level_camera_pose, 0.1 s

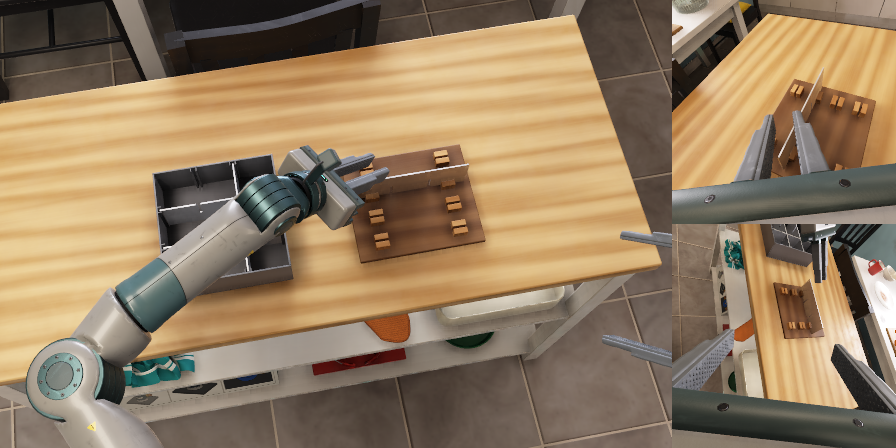R 375 978 292, -61 67 42, 15 -42 90, 128. L 57 1135 544, 59 62 52, 66 -1 -75, 24. Base. Camera 2109, 0 93 37, 100 0 0
R594745323439567542515458590128 L514784386559562552566499425024 B500500500

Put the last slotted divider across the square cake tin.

L527784388569561538549500413024
